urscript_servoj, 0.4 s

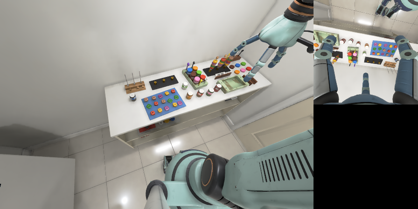R joints 23 -1 95 2 82 -113, 368 -148 458, 0 0 -100, 0 100 0, 142, tips 0 -82 147, 71 41 147, -71 41 147. Torso joints 317. Base. Camera 35 210 731, 49 0 -87, 1 -100 0
servoj([0.4009, -0.0228, 1.6533, 0.0323, 1.4363, -1.9747])
rq_move(0)
set_thumb([0.000, -0.082, 0.147])
set_index([0.071, 0.041, 0.147])
set_middle([-0.071, 0.041, 0.147])
set_torso([0.317])
set_base([0.000, 0.000, 0.0000])

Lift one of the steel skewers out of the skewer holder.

servoj([0.4015, -0.0249, 1.6544, 0.0322, 1.4369, -1.9754])
set_base([0.043, 0.061, 0.1124])
